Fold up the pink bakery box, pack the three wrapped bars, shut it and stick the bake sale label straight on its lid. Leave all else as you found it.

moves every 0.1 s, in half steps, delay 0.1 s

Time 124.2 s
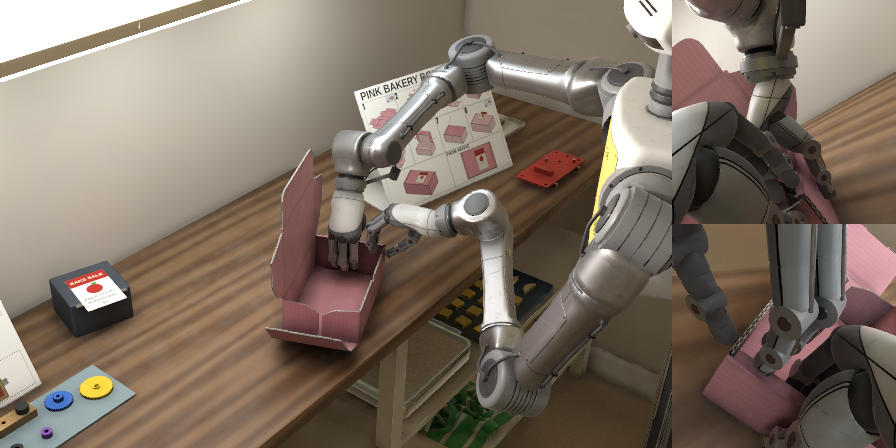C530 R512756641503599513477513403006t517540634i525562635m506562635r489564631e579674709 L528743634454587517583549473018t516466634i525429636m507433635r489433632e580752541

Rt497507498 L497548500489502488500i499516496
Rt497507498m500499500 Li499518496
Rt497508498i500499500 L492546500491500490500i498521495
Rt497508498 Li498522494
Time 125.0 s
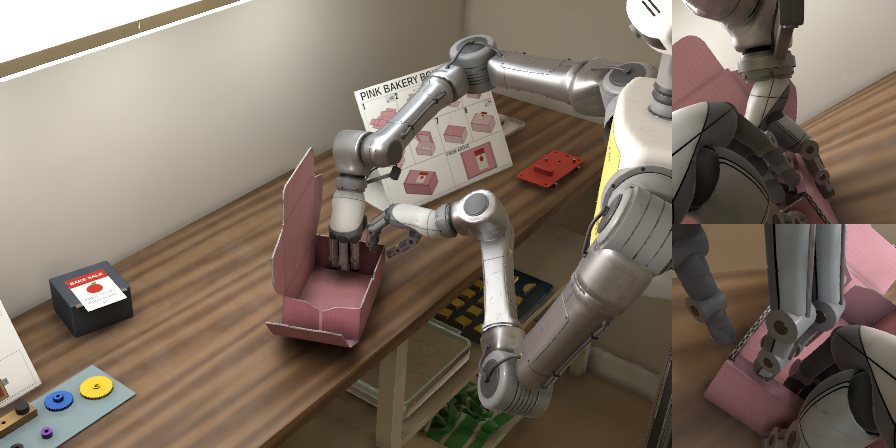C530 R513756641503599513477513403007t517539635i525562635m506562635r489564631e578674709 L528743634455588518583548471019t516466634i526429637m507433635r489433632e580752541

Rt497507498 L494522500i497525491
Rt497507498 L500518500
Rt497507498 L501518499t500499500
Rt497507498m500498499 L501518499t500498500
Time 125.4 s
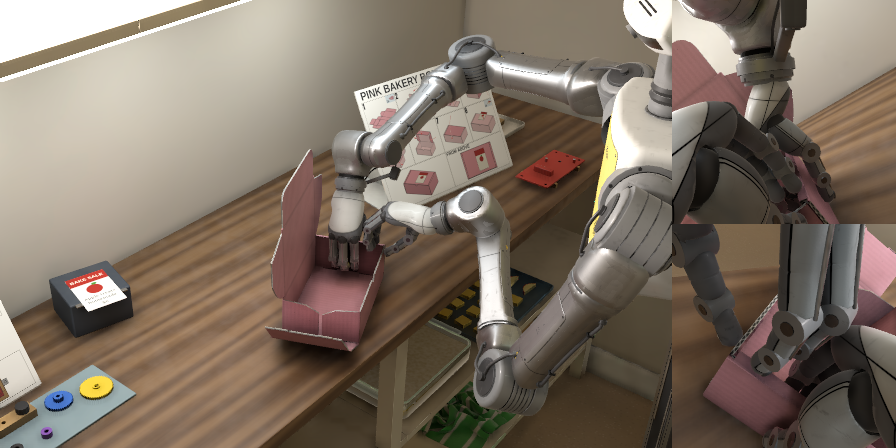C530 R512756641503599513478513403007t517539634i525562635m506562635r489564631e578674709 L527742634457589517583546469016t516467634i525436635m507433635r489433631e579752542

Rt497506498
Rt497506498 Li497517493
Rt497506498 Lt500497500i497516494
Rt497506498
Rt497505498 Li498515494
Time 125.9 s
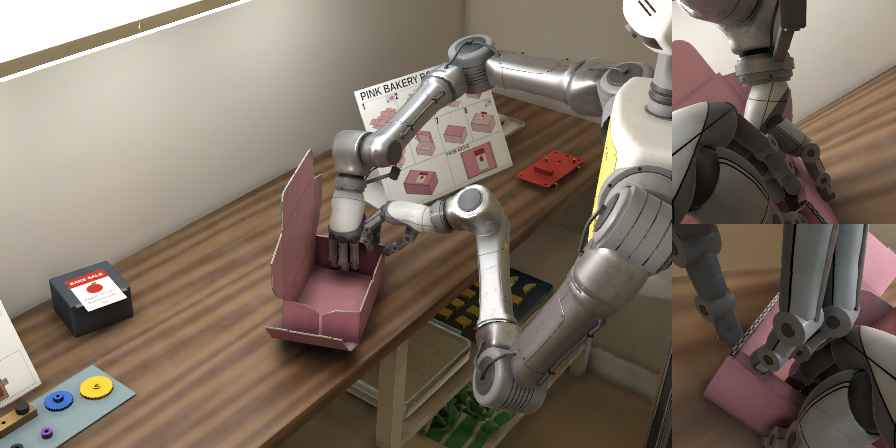C530 R512756641503599513478513403006t517540634i525562635m506562635r489564631e579674709 L527742634458589516583545469016t516467635i524436635m507433635r489433632e579752542

Rt498504499 Lt501497499
Rt498504499 L502516496i499515494
Rt498504499m500499500 L502512496i498514495
Rt498505499 L500510497496500496500t501497499i498514495
Rt498505498m500499499 L501508499i498513495
Rt497506498m500498499 L502508496
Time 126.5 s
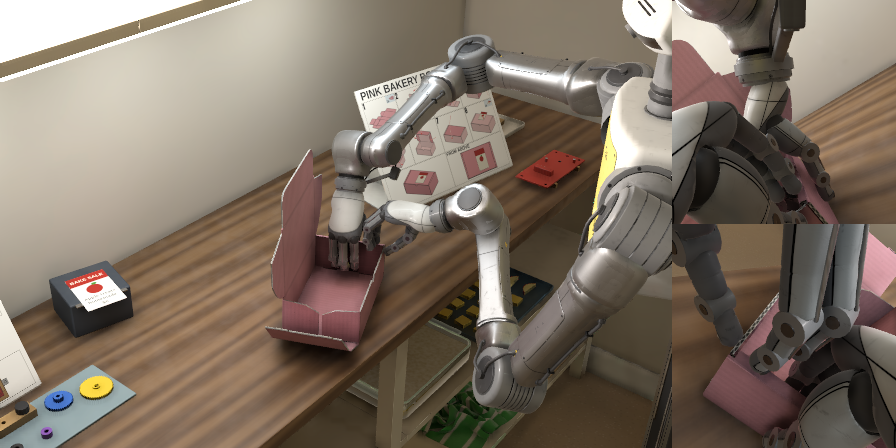C530 R512756641503599513478513403007t517539634i525563635m506563636r489564631e579674709 L527742634458590516584544468015t516466635i524436635m507433635r489433631e579752543

Rt497507498i499497499m500497499 Lt501496499i499511496
Rt497506498
Rt497506498 Li498510496
Rt497506498i500497499 Lt501495499
Rt498505499i500498500m500498499 Li498509497
Rt498503499i500499500m500499499
Rt499501500m500499500 L503502494i499508497
Rt500500499i500500499m500501500 L503496494
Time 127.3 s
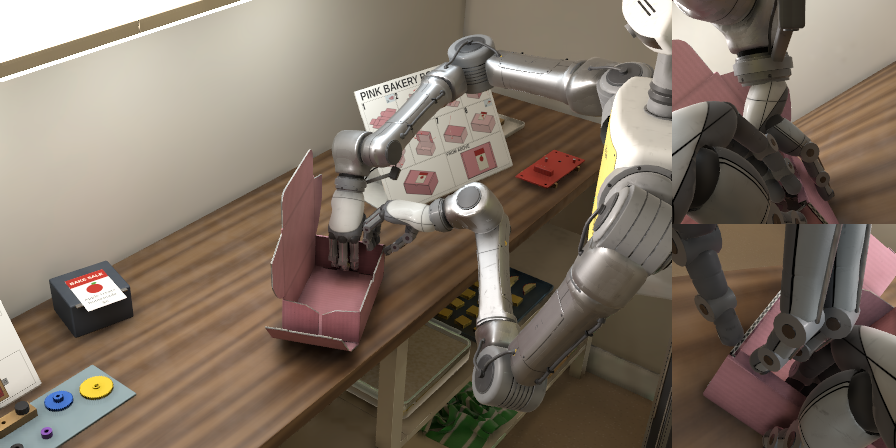C530 R512756641503599513478513403007t517540634i525563635m507562635r489564631e579673709 L527742634459590515584544468015t516466634i524436635m507433635r489433631e579752543

Rt500499500i500501500r500501500 L503490497i499507497e491496505
Ri500501500m500501500r500502500 L501486499i500502499
Rt500499500i500502500m500501500r500502500 Lt500499500i501493503
Rt500497500i500503500m500503500r500504500 Lt500502501i501491504
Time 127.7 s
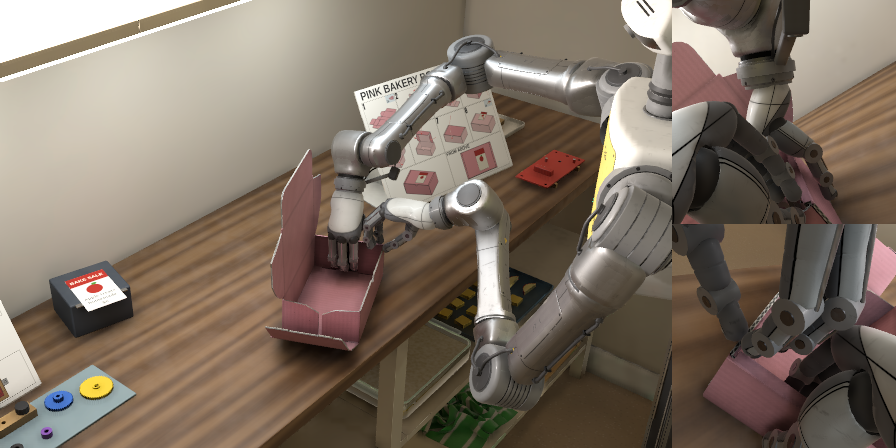C530 R512756641503599513478513403010t516538634i525564635m507564636r489565631e579674709 L527740634460590514584543468007t517462633i523444632m507433635r489433631e577751544

Rt499493500i500507500m500507500r500507500 Lt499503501i501492503
Rt499492500i500508500m500508500r500508500
Ri500505500r500505500 Lt500502500
Rr500501500
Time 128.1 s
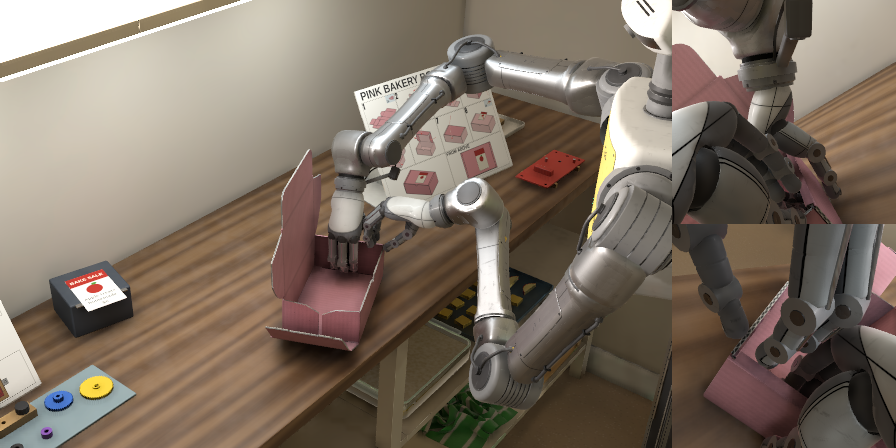C530 R512756641503599513478513403022t515532634i525570635m507570636r489572631e579673710 L527740634460590514584543468014t516464634i525434636m507433635r489433632e577751544

hold
Rt500499500
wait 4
R504496496
hold
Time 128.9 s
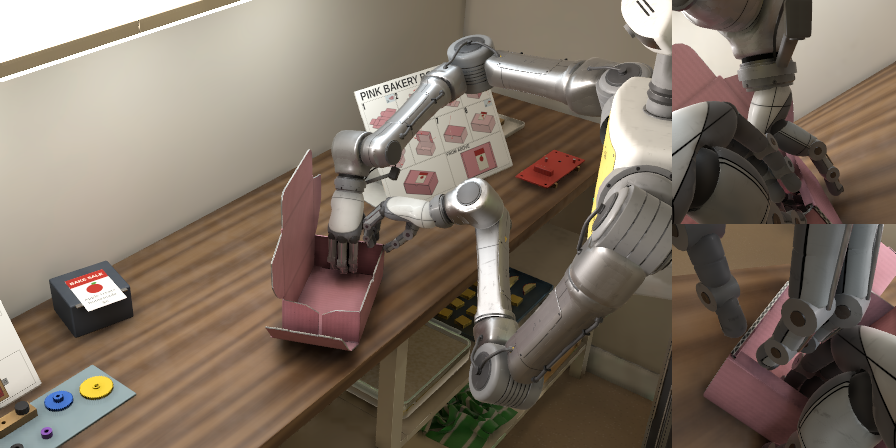C530 R512756641503599513478513403027t515529634i525572635m507573636r489573631e579673710 L527740634460590514584543468016t516465634i525434636m507433635r489433631e577751544

hold
hold
R501494499t499497500i500504500m500503500r500504500 L506472497t499503500i500497500m500497500r500497500e467484503
R501492499t499493500i500507500m500507500r500507500 L509450489501502499500t499507500i500493500m500493500r500494500e454478506
R502494496t498490500i500510500m500510500r500510500 L499450460503506494500t498509500i500490500m500490500r500491500e465490483
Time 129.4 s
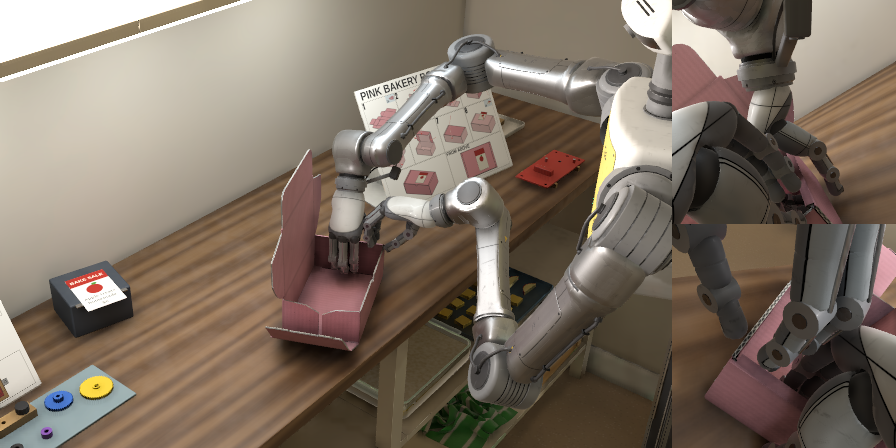C530 R513756641503599513478513403029t515528634i525573635m507573636r489574631e579673710 L528738634460590514584543468017t516466634i525433636m507433635r489432631e575750544

R503500492499500501500t499491500i500509500m500509500r500509500 L487464429505510490500t498511500i500489500m500489500r500489500e481504452
R505502490496500501500 L478468404506512486500t498511500i500489500m500489500r500489500e480504427
R505504490494500503500 L474468394508514485500t498511500i500489500m500489500r500489500e455490403
R503502492494500503500 L469472394506514486500t498511500i500489500m500489500r500489500e459486397
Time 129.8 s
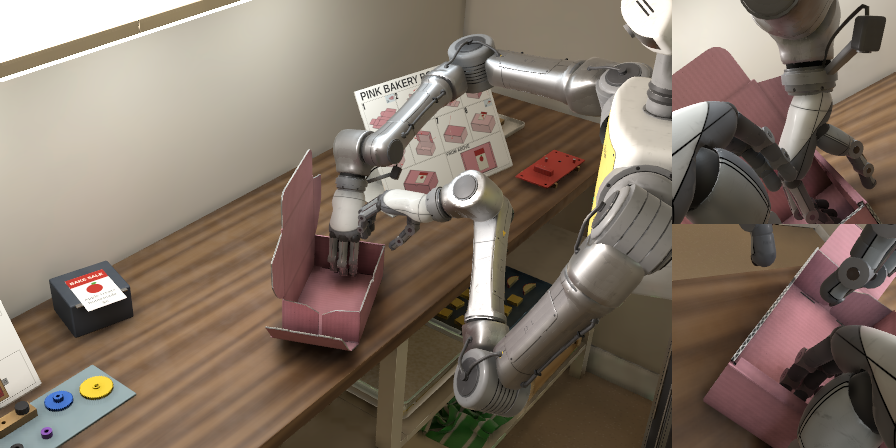C530 R513756640503599511477512403050t513518634i525584635m507584636r489585631e579673710 L526730622467592520585538463042t514478634i525420636m507420635r489419632e570749535

R503504492496500501500 L460478393504514486500t498511500i500489500m500489500r500489500e482492408
R505504493496500501500 L453486397502512487500t498511500i500489500m500490500r500489500e495494411
R505504493496502501500 L449490398501510489500t499508500i500492500m500492500r500492500
R505502493496502501500 L444494399501510489500t499505499
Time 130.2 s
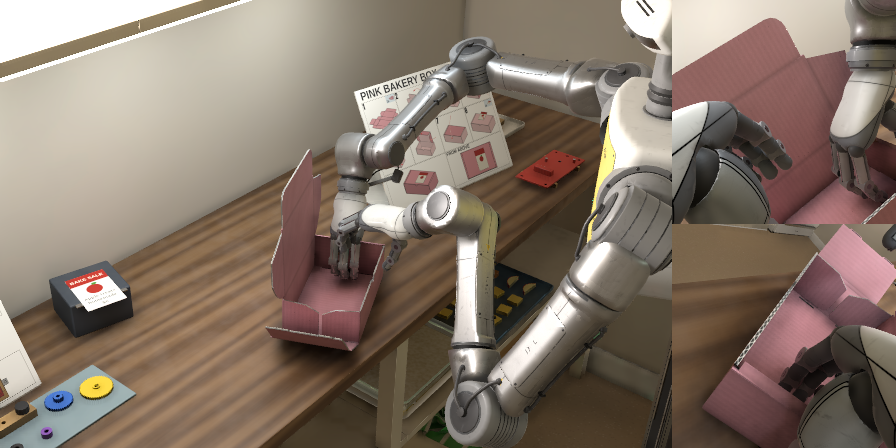C530 R513757638502600507477508403051t513517634i525585635m507584636r489585631e580675711 L518725600479594526584531456070t512492634i525406636m507406635r489405632e565747514

R505502493494500503500 L444494399502510490500
R505502493494500503500 L446496401502510490500
R505504493496500501500 L446494401502510490500
R505504493496500501500 L446494401501512489500
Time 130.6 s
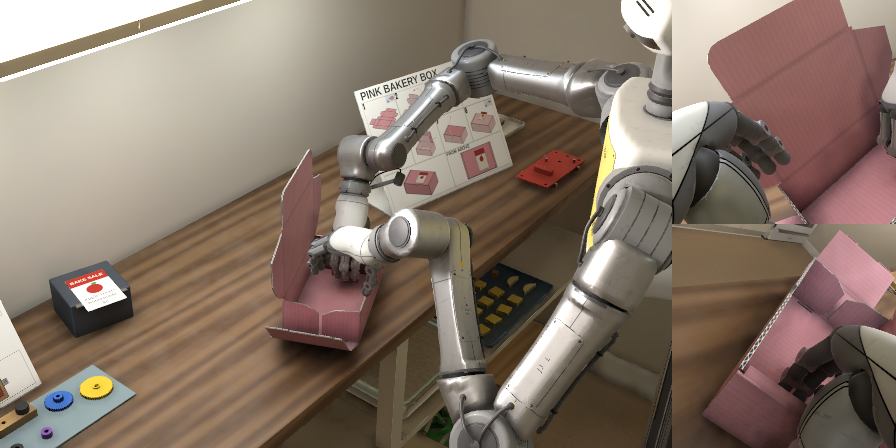C530 R514758637500600504477504403051t513517634i525585635m507584636r489585631e582677711 L507724579489595528582525449079t511497634i525402636m507401635r489401632e563742494

R505504493496500501500 L446496401500510492500
R504506496 L448506404504502496500e517464420
R501510499 L456518413510494499500e539482435
R501512499 L475530436514484506500
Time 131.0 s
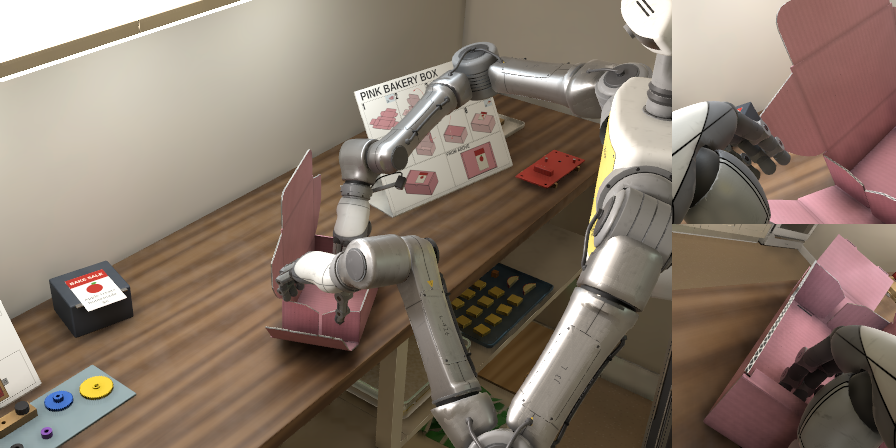C530 R514759636500600501477501403051t513517634i525585635m507584636r489585631e582678711 L495724558496595530580521444079t511497634i525402636m507401635r489401632e565734475

R503516500 L491542463516474515500
R503520503 L502548485516468518500
R503524503m499503501 L507546493516468518500
R503524503i500502501 L509546498516468518500
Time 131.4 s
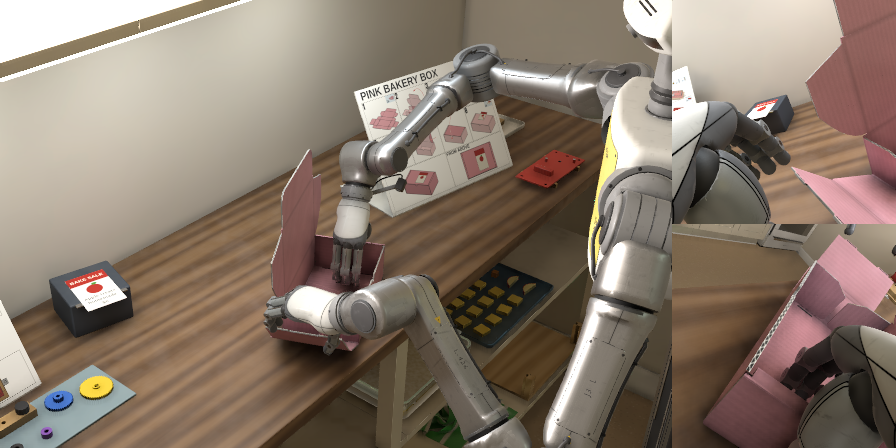C530 R514759635499600500477500403050t513517634i525583635m507583635r489585631e582679711 L491732548483590540586533461079t511497634i525402636m507401635r489401632e581741474

Ri500503502 L509548498516468518500
Rm499505502 L508550500519468518500
Ri500504502 L508548503518470516500
Ri499505501m500505501 L509542516511478512500e572530583
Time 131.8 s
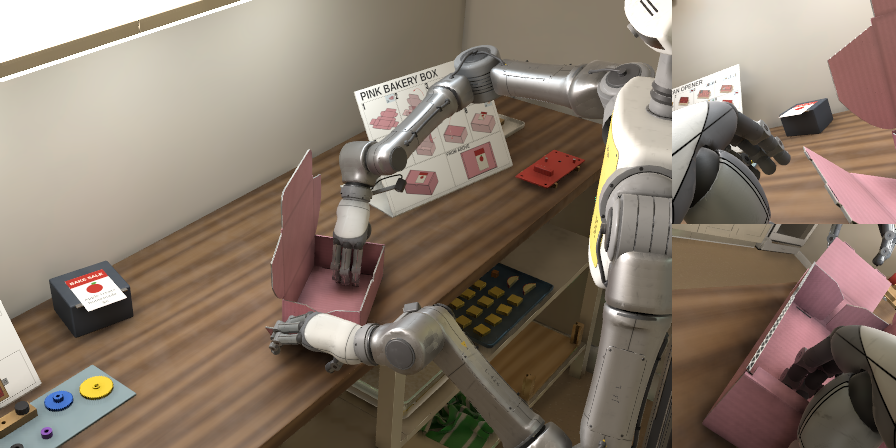C530 R514760635499600498477498403050t513516634i525582635m506583635r489585631e582680711 L492741547463581545587548486079t511497634i525402636m507401635r489401632e603754490

Ri499505501 L510534526507486507500e543516550
Ri499505501 L506520522e520506522
Rm501505502
Ri499505502
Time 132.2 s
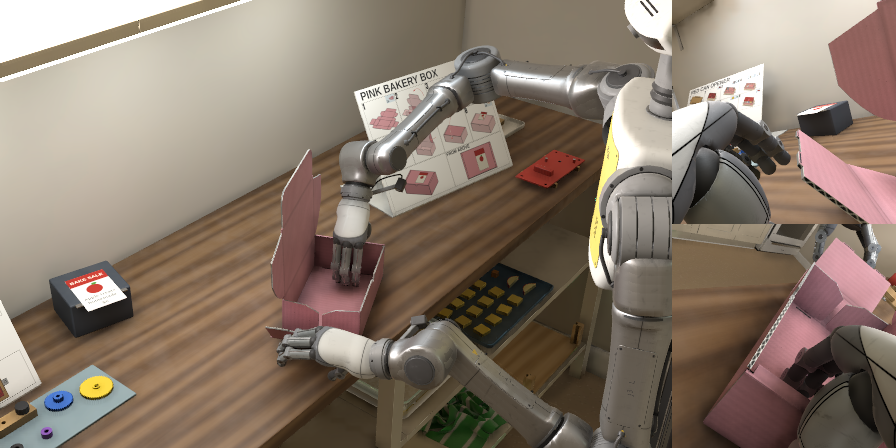C530 R514760635499600498477498403051t513517634i525583635m506584635r489585631e582680711 L493748550453576544585553499079t511497634i525402636m507401635r489401632e614758501

Ri499506502
hold
Ri499507501
L497500500
Ri499508500 L494502500
hold
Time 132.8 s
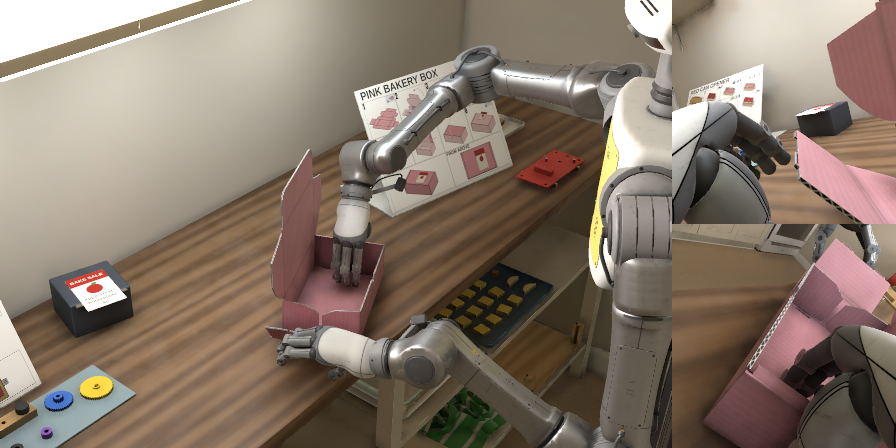C530 R514759635499600498477498403051t513517634i525583636m506585636r489585631e582680711 L493748551453576545585553499079t511497634i525402636m507401635r489401632e614758501

Ri499508500
R504524502506502497500
Ri499508501
R503524500i499508501 L501500499
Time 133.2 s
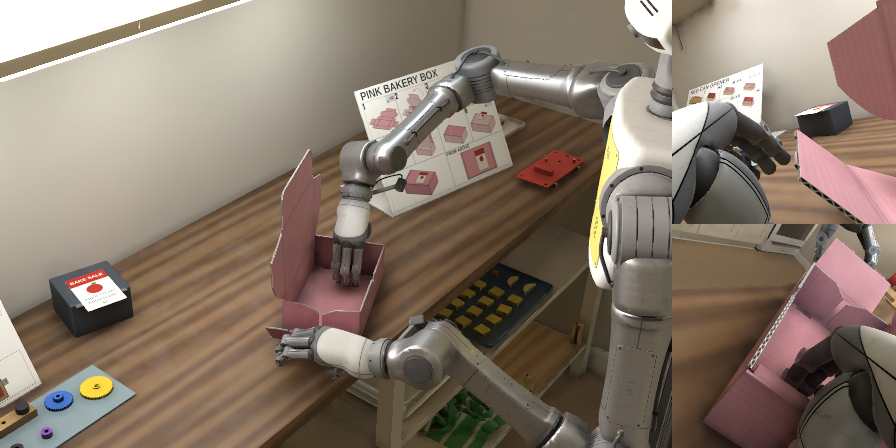C530 R514759635499600498477497403052t513517634i525584635m506586635r489585631e583680711 L493749551453576545585553499079t511497634i525402636m507401635r489401632e614758502

Ri499509501 L503498500499498501500e500500494
L505498509500502503500e497496479
Rm501503502 L507500523500512506500e495492467
L510504532501518507500e493490466
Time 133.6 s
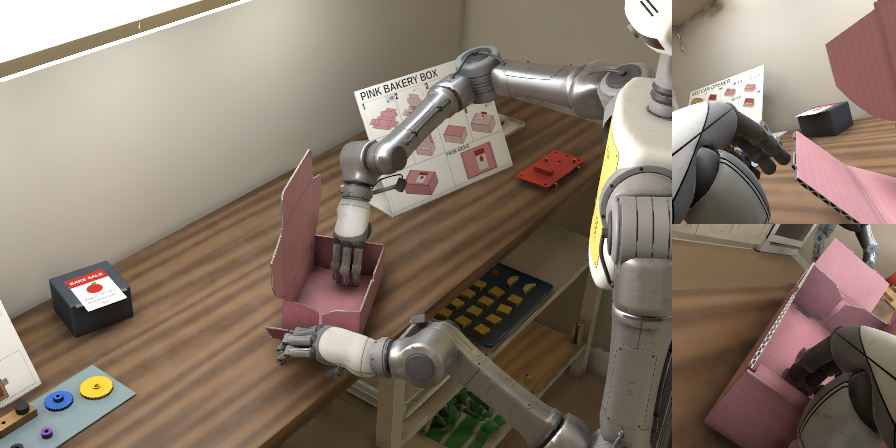C530 R514760635499600497476497403052t513517634i525584635m506586635r489585631e583680711 L493748551452576544584554499079t511497634i525402636m507401635r489401632e614758500

Rm501502502 L510504534502518509500e493492471
L515500543504510513500
Ri499510501 L523492555503492519500e548518583
L529482562504484526500e569520618
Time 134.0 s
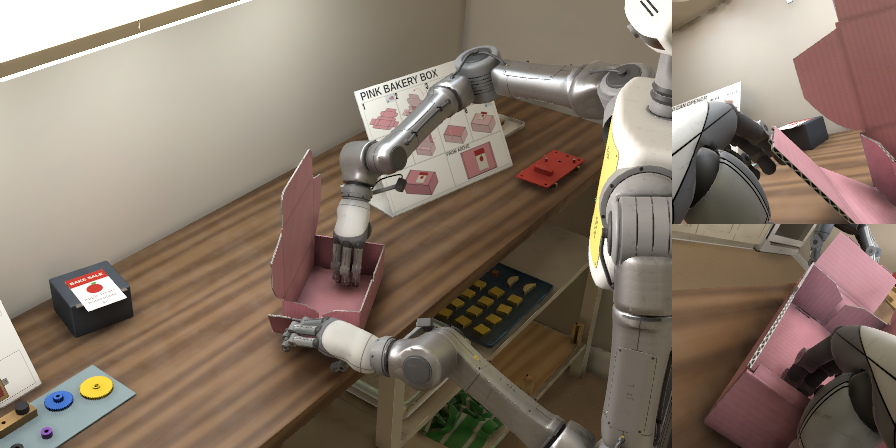C530 R514759635499600497476497403051t513517634i525584635m507585635r489585631e583680711 L496749559452572550579560490079t511497634i525402636m507401635r489401632e614757496

L532476563505490533500
Ri499509500m500503501 L524476556503506527500
Ri499508500m500502501 L514476552498524513500i500500499
Ri499507500m500501501 L505480541494534500500
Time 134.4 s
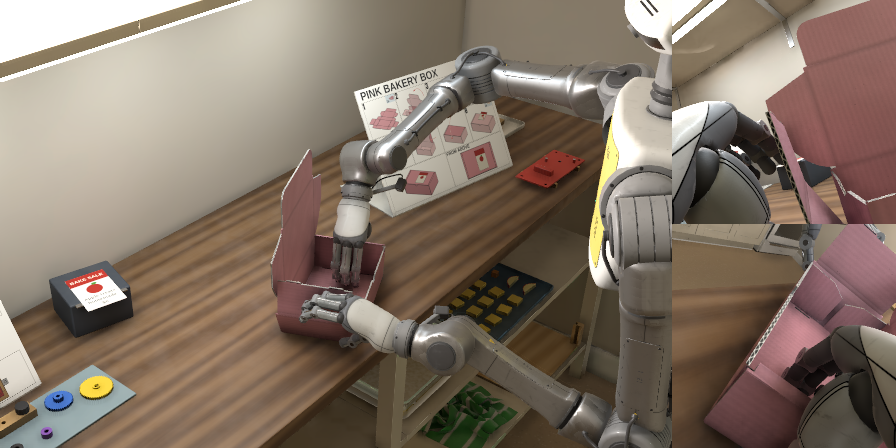C530 R514759636499600497476497403054t513517634i525587636m507586635r489585631e583680711 L501743572436559549566575496079t511497634i525402636m507401635r489401632e626760516

Ri499506501 L501486528495534491500
Ri499506501m500501502 L499490523492532488500e406476402
Rm500501502 L499490523492532488500
L500492518492530491500i501499500
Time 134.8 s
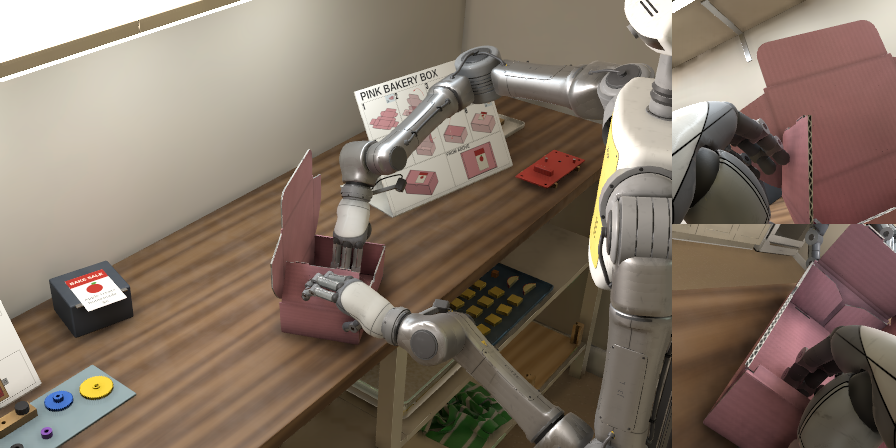C530 R514759635499600497476497403052t513517634i524585635m506585635r489585631e583680711 L502740580451564559566572477079t511497633i525402635m507401635r489401632e609757496

L501496513492528494500
Ri500507501 L502498509492528497500
L501498507493526498500i500500501
Ri500507500 L501500507492524500500
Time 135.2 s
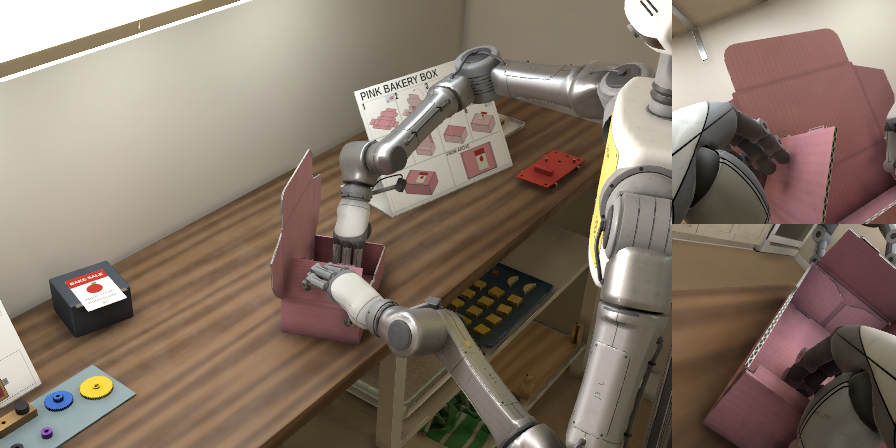C530 R514759635499600497477497403052t513517634i524585636m506585635r489585631e583680711 L504740584467570563562567459080t511497633i525401635m507401635r489401632e591748480

L501502510489522499500
L501502510486520499500
L502502509486520499500i501502500
Rm500502502 L502504509485516498500
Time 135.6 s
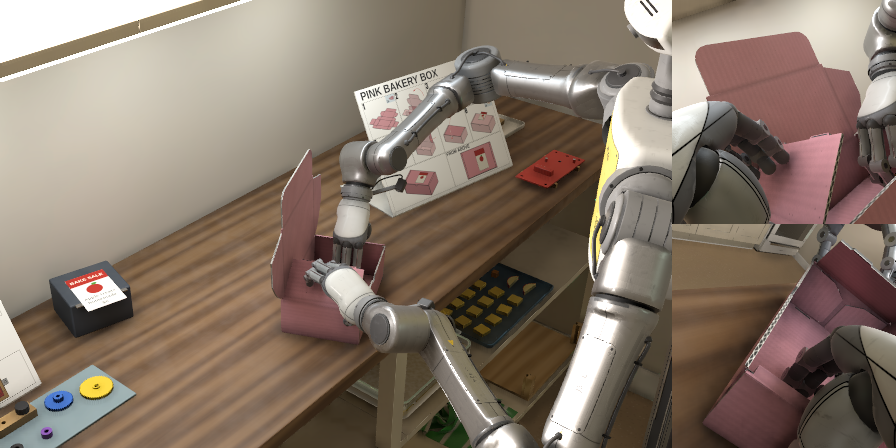C530 R514760635499600497477497403052t513517634i525585635m507584635r489585631e583680711 L504740586477575562555563445080t511497633i524400636m507401635r489401632e577737470

Ri500506501 L501506507482512498500
L501506510479508497500
Rm500503502 L501506510477506499500i501502500
L501506510479504497500i501503500
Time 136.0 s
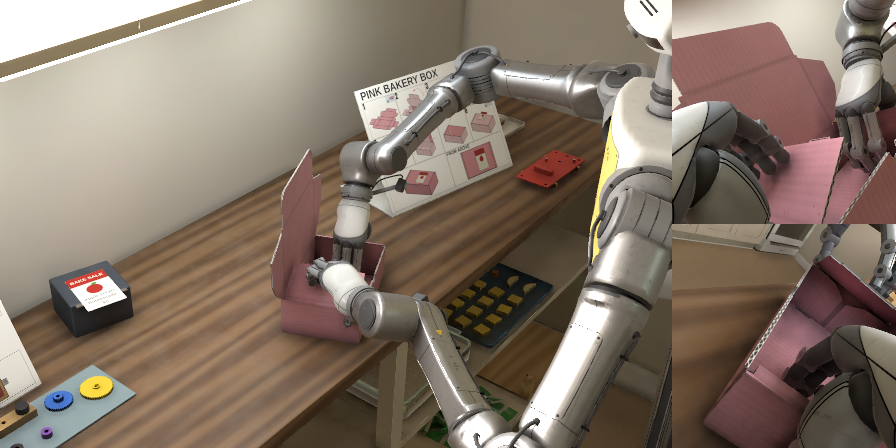C530 R514760635499600498477497403052t513517634i525585635m507584635r489585631e583680711 L505742587483583554550554433080t511497633i525400635m507401635r489401632e566728467

L497508508480500499500
L497510508479498500500
L495510510479496500500i499501500
L494510508479494500500i499499500
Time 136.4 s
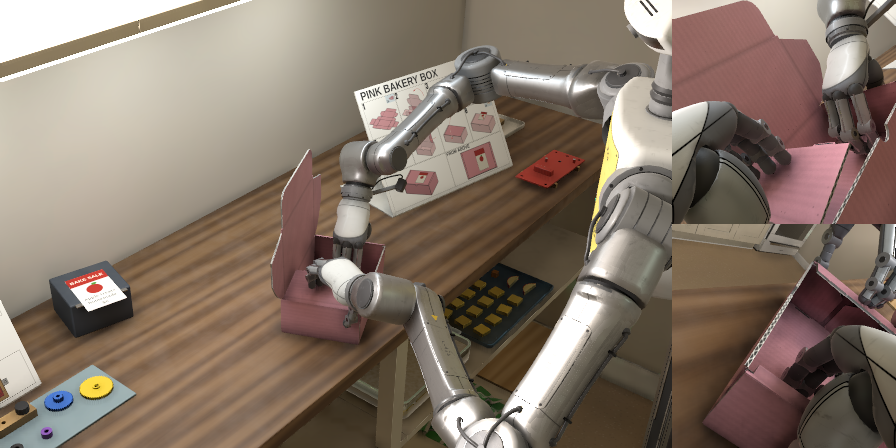C530 R514760635499600497476497403052t513517634i525585635m507585635r489585631e583680711 L505744588484590541550543425079t511497633i526403635m507401635r489401632e559725469

L493510507482492500500
Ri501506501 L491510505483490499500
L491510505482490498500i500499500m499501500
Ri501505501 L494508500479498500500
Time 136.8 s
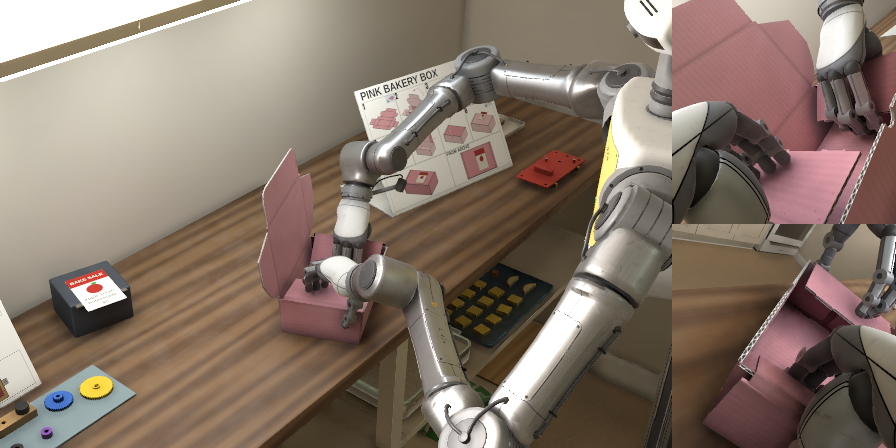C530 R514760635499600497476497403052t513516634i525585635m507585635r489585631e583680711 L503746589482594528554533423079t511497633i525402635m507401635r489401632e555725474

L499504487473512503500
Rt500501500 L501500483477516502500m499501501
Ri500505501 L501500489m499504501
Rm499503502 L500502494497502500500
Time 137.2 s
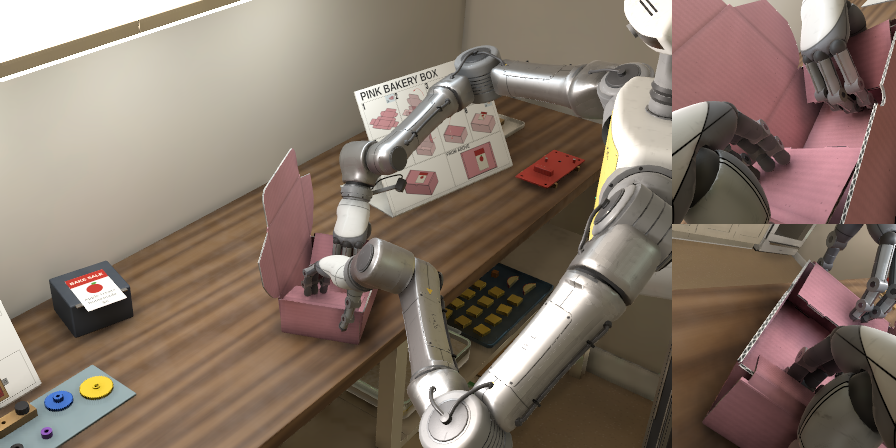C530 R514760635499600497476497403052t513516634i525585635m507585635r489585631e583680711 L503746587481597513550521416081t511497633i525401635m507397635r489401632e548719476

Ri500505501 Lm499507500
Lm499508500
Rt500502499 L499502499497502500500t501495500i500503500m500504500r500503500
Ri500504501 L499500499496506501500t501492501i500507500m500506500r500506500
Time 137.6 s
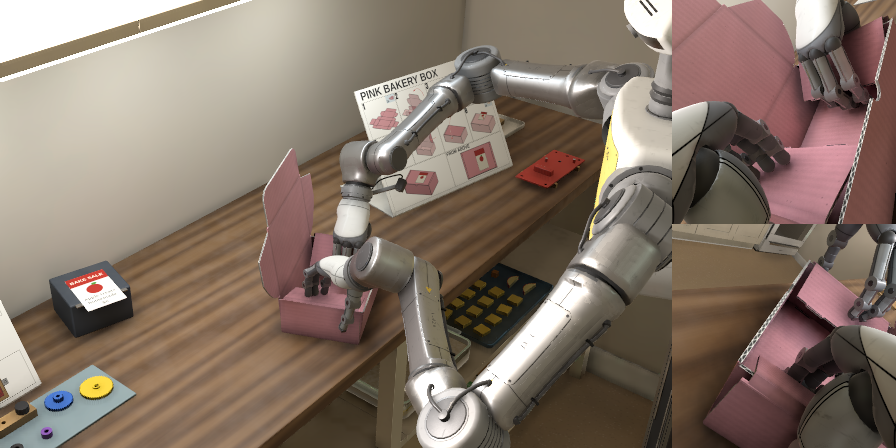C530 R514759635499600497476497403052t513516634i525585636m507585635r489585631e583680711 L503746586481597512549520415081t511497633i525401635m506398635r489401632e547718475

L499498499494508500500t502489501i500510500m500509500r500509500
L497498497497508497500t502489500i500511500m500512500r500511500
Rm499503502 L496498496499510496500t502491500i500511500m500512500r500512500
L496498496497512494500t501491500i500511500m500512500r500512500
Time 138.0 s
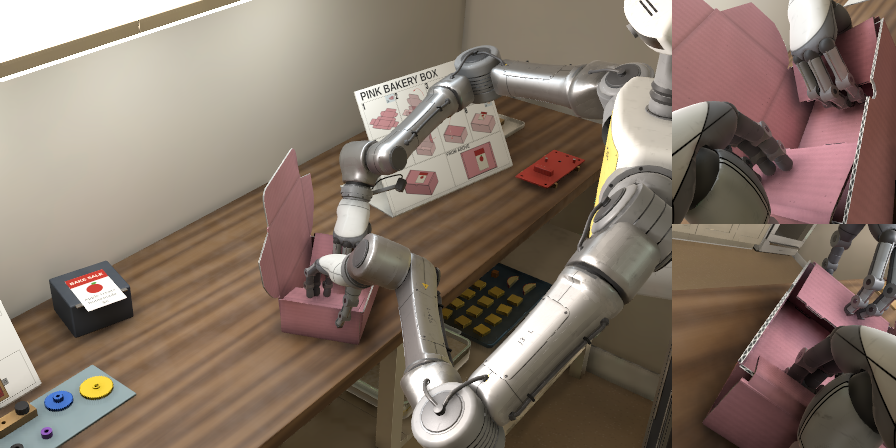C530 R514759635499600497476497403052t513517633i525585636m507585635r489585631e583680711 L502746586481598511544518412063t513486634i525411635m506403636r489408632e545715475

Rt500502500 L496500496497514494500t501491500i500511500m500512500r500512499
Rt500502501 L495500494499514493500t501491500i500505500m500512500r500512499
Ri501504500 L495500494499516493500t500498500i500506500m500513500r500512499
L495500494496518493500t500498500m500513499r500506500
